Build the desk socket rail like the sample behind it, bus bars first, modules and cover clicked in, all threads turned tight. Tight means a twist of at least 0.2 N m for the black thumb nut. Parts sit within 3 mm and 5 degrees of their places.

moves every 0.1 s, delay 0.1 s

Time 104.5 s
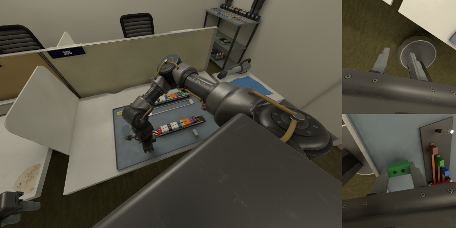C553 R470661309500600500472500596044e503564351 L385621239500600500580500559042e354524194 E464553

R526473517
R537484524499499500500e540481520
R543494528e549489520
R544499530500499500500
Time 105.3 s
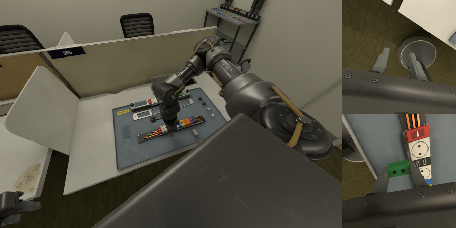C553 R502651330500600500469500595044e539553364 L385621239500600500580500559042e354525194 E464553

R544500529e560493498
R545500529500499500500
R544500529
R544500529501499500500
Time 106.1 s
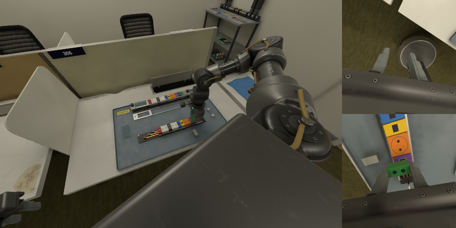C553 R537652354500600500467500594044e589550357 L385621239500600500580500559042e354525194 E464553

R519502512501499500500
R507501505
hold
R499500500
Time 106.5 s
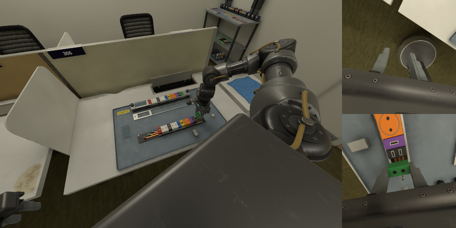C553 R546652360500600500466500594044e598551353 L385621239500600500580500559042e354525194 E464553

hold
R500506500
R500517500499500500500
R499522500
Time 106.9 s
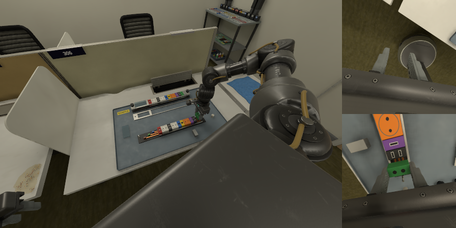C553 R546654360500600500466500594044e597551353 L385621239500600500580500559042e354525194 E464553

R498518500
R499512500
R500507499
R500506500
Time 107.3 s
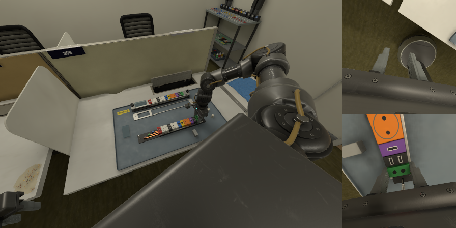C553 R546662360500600499466501594044e595555354 L385621239500600500580500559042e354525194 E464553

R500508500
R500511500
R501515500
R501516500
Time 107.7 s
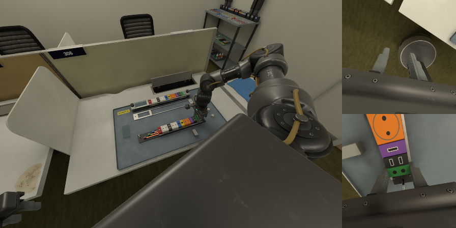C553 R546662361500600500466500594044e594556356 L385622239500600500580500559042e354525195 E464553

hold
R500512500
R500506500
R500502500
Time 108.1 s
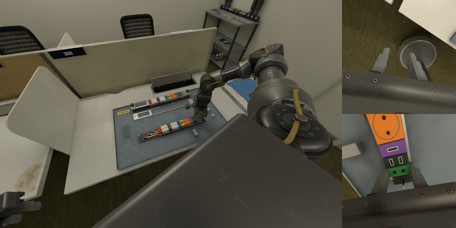C553 R546662361500600500466500594044e594556355 L385622239500600500580500559042e354525195 E464553

R500499500
R500498500
hold
hold
R500498500500500500512
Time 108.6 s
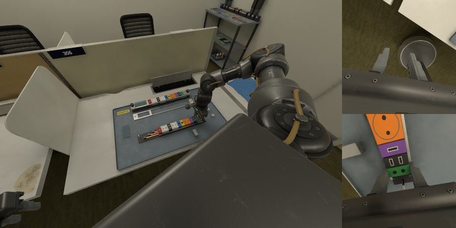C553 R546662360500600500466500594044e594556354 L385621239500600500580500559042e354525194 E464553

hold
hold
hold
hold
hold
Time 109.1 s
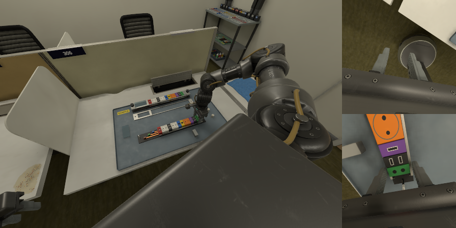C553 R546662360500600500466500594056e595555354 L385621239500600500580500559042e354525194 E464553

R500494500
R500483500
R499479495500500500504
R497483487
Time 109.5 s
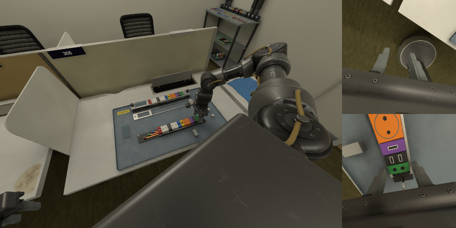C553 R546658360500600500466500594056e596554353 L385621238500600500580500559042e354525194 E464553

R495491477
R492497469500499500500
R491500463
R491501461
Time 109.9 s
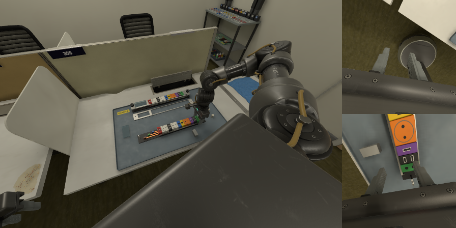C553 R544654351500600500465500594060e596553354 L385621239500600500580500559042e354525194 E464553

R492505465
R494512473
R496513483499499500500
R498507492
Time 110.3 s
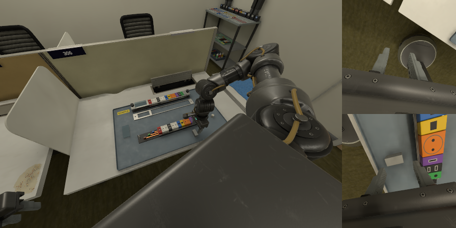C553 R540656336500600500465500594060e590557357 L385621239500600500580500559042e354525194 E464553

hold
R500500500
hold
R500506501
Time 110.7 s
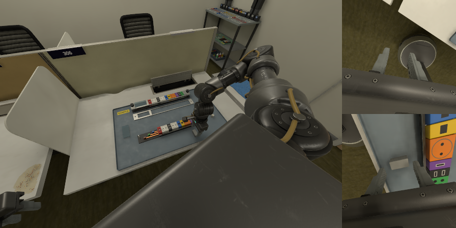C553 R540658334500600500464500593060e588558357 L385621239500600500580500559042e354525194 E464553

R501516501501500500500
R501520500
R501517500
R500510500
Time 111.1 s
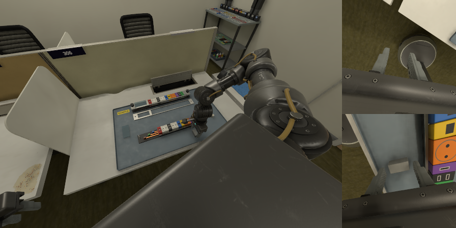C553 R540663335500600500464500593060e588562357 L385621239500600500580500559042e354525194 E464553

R500504500
hold
hold
R500500500500500500460
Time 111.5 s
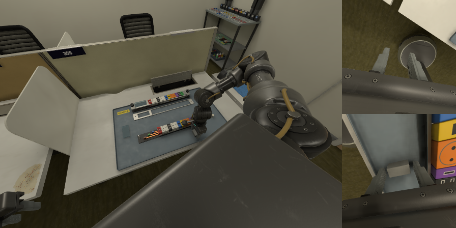C553 R540666335500600500464500593060e587563357 L385621239500600500580500559042e354525194 E464553

R500500500500500500460
R500500500500500500460
R500500500500500500460
R500500500500500500490
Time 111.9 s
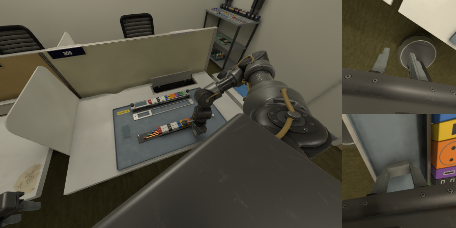C553 R540666335500600500464500593044e587563357 L385621239500600500580500559042e354525194 E464553

R500500500500500500490
R500493500500500500490
R500482500e501487502
R502473504
R505468512
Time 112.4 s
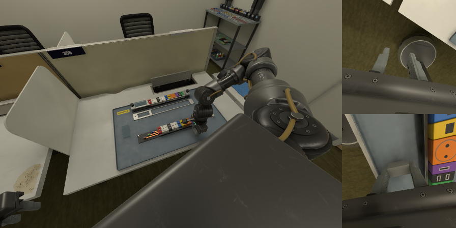C553 R540661335500600500464500593044e588560357 L385621239500600500580500559042e354524194 E464553

R511473524
R515485535500501500500
R517494541
R518498542500501500500
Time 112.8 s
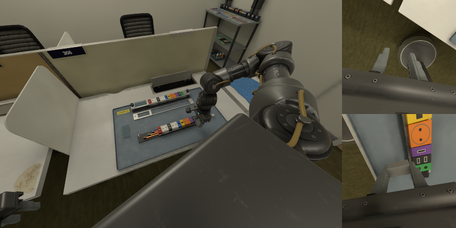C553 R545651347500600500465500594044e597553353 L385621239500600500580500559042e354524194 E464553

R516501537
R512503528
R507503518
R503501508
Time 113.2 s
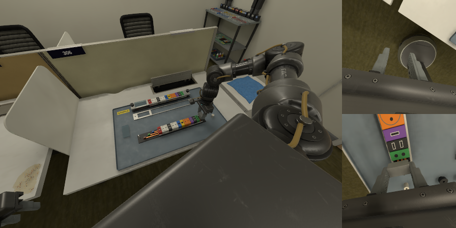C553 R551652361500600500466500594044e603552350 L385621239500600500580500559042e354524194 E464553

hold
hold
hold
R499512499
R499523499e490505506
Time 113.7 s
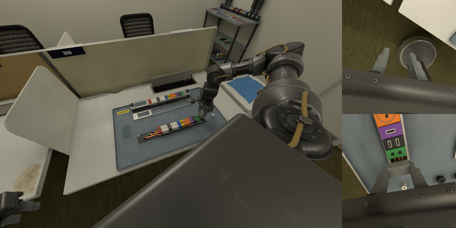C553 R552652362500600500466500594044e603552350 L385621239500600500580500559042e354524194 E464553

R499521500e491506505
R499514500500500500500e494506503
R499509499e496504502
R500506499
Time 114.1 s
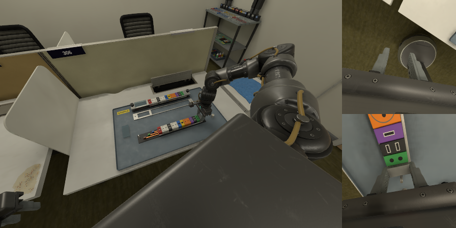C553 R551660362500600500466500594044e599554351 L385621238500600500580500559042e354524194 E464553

R500507499
R500509500
R500512500
R500515499
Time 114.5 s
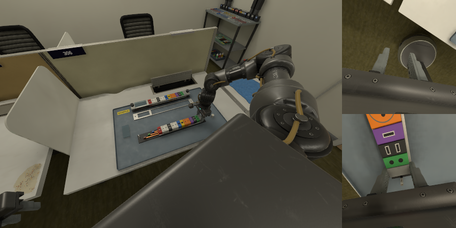C553 R551662362500600501466500594044e599556353 L385621239500600500580500559042e354525195 E464553

hold
hold
R500509499
R500504499
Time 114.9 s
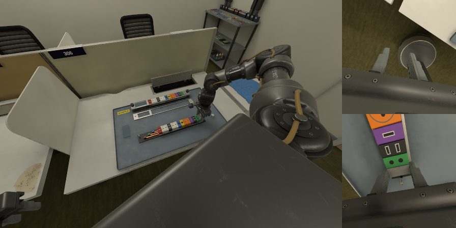C553 R551662363500600501466499594044e599556353 L385621239500600500580500559042e354525195 E464553

R500500499
R500498499
hold
hold
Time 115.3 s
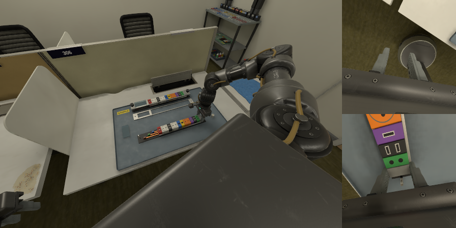C553 R551662362500600500466500594044e599555351 L385621238500600500580500559042e354524194 E464553

R500498500499500500512
hold
hold
hold
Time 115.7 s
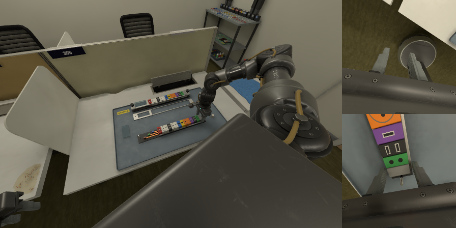C553 R551662362500600500466500594056e599555352 L385621239500600500580500559042e354524194 E464553

R500498500
R500489500
R501479500500500500478
R508481501
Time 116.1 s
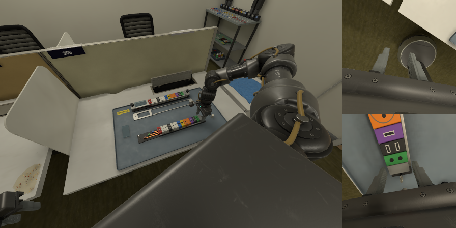C553 R551658362500600500466500594056e600554351 L385621238500600500580500559042e354525194 E464553

R517488505
R528495508
R535499511
R538501512
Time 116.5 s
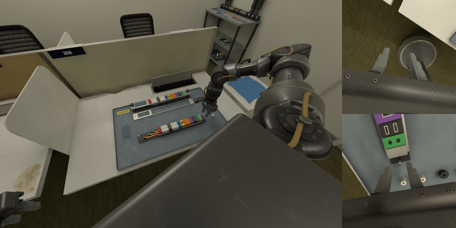C553 R560653364500600500466500594034e607552347 L385621239500600500580500559042e354525194 E464553

R537503511
R531509509
R521513507
R511510504
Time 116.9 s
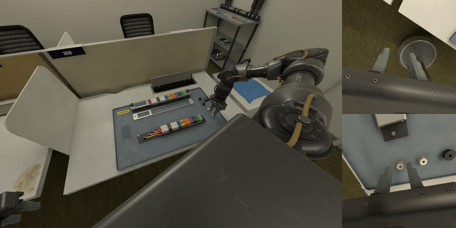C553 R575656369500600499466501594034e615552340 L385621239500600500580500559042e354525194 E464553

R504504501
hold
hold
hold
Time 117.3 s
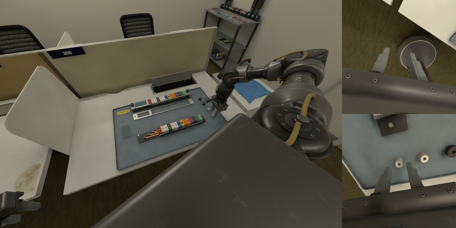C553 R576658370500600500466501594034e616553339 L385621239500600500580500559042e354525194 E464553

R500511500
R500522501501500501500
R500522500
R500514500
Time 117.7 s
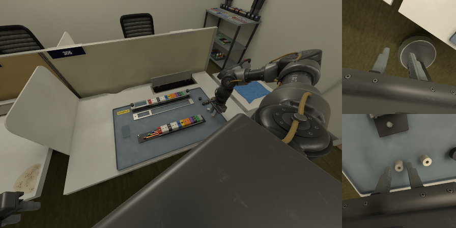C553 R577664370500600500466500594034e614554341 L385621239500600500580500559042e354525194 E464553

R500507499
hold
R500500500
R500500500500500500466
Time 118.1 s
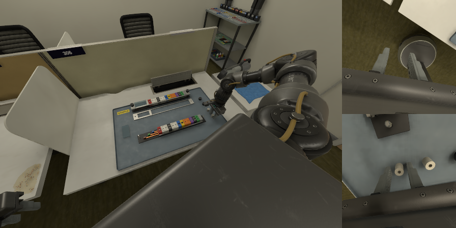C553 R576667370500600500466499594034e613555342 L385621239500600500580500559042e354525194 E464553

hold
hold
hold
R500497500
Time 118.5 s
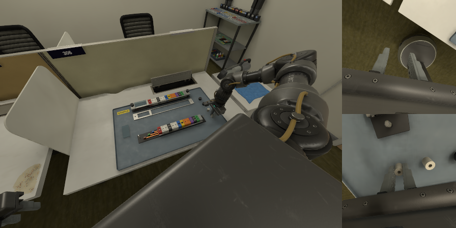C553 R576667370499600500466499594017e613555342 L385621239500600500580500559042e354525194 E464553

R500488500
R499477500
R491470497
R481469494
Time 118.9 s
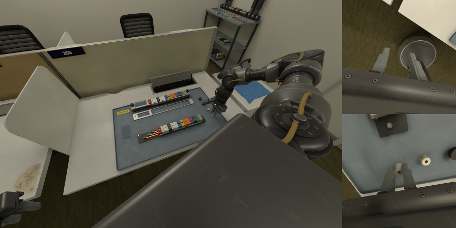C553 R576660369499600501466499594017e615554340 L385621239500600500580500559042e354525194 E464553

R469478491
R462490490
R466498491499500499500e477498520
R475501493
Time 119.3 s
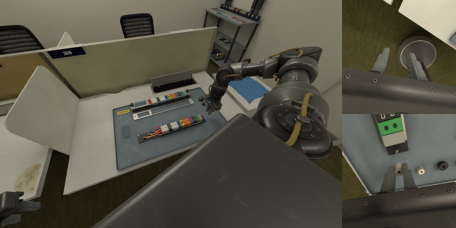C553 R564652366500600501466499594017e612552343 L385621239500600500580500559042e354525194 E464553

R487501496
R497500498
R500500499
hold
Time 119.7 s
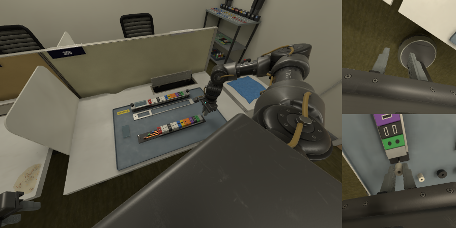C553 R557652364500600500466500594017e607552347 L385621239500600500580500559042e354525194 E464553

hold
R500502500
R500504500
R500506500
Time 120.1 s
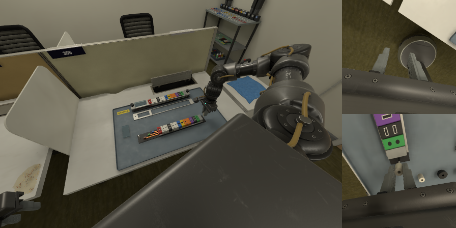C553 R557653364500600500466500594017e607552347 L385621239500600500580500559042e354525194 E464553

R500509500
R500515500
R500520500
R499521500
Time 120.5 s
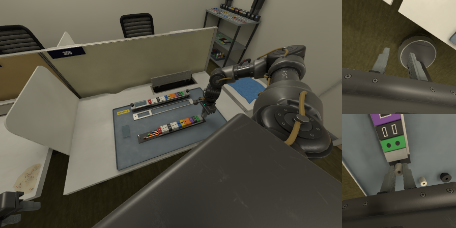C553 R557658364500600500466500594017e605554348 L385621239500600500580500559042e354525194 E464553

R500518500
R500511500
R500505500
R500502500
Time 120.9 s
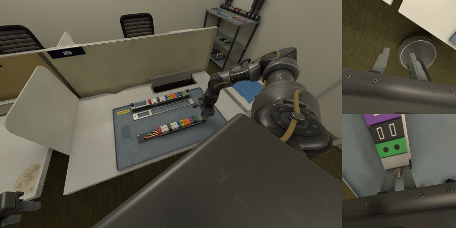C553 R557665364500600500466500594017e603557349 L385621239500600500580500559042e354525194 E464553

hold
hold
R500500500500500500513
hold
hold
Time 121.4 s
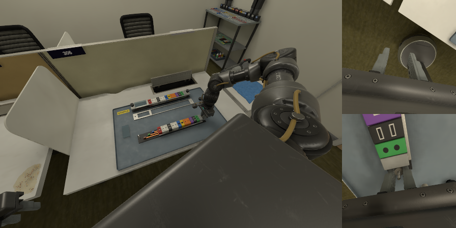C553 R557665364500600500466500594018e603557349 L385621239500600500580500559042e354525194 E464553

hold
R500496500
R500480500
R501466501500500500504
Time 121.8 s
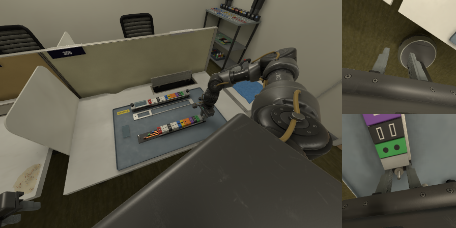C553 R557665364500600500466500594030e603557349 L385621239500600500580500559042e354525194 E464553

R507471509
R514485519
R522496532
R527502540
